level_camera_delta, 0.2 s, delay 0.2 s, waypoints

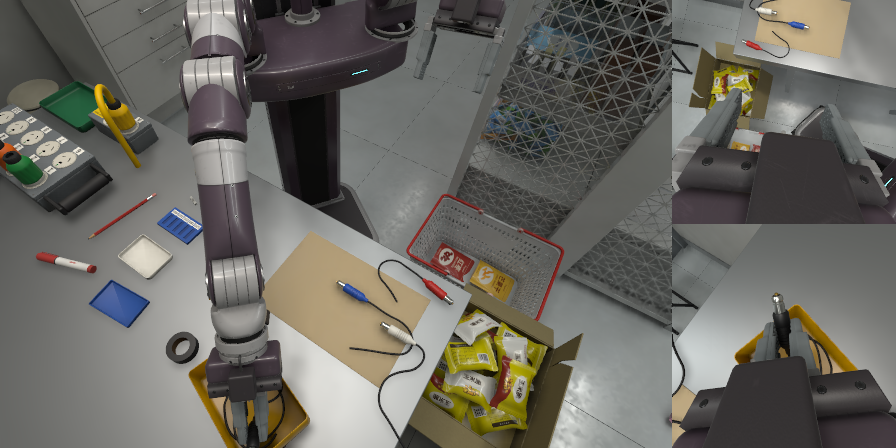R -125 594 53, 5 72 -69, -99 -6 -13, 17. L 187 375 555, -24 81 -53, -85 9 52, 94. Camera 693, -1 83 56, 100 1 0

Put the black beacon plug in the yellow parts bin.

R494531512517537464483 L500500500
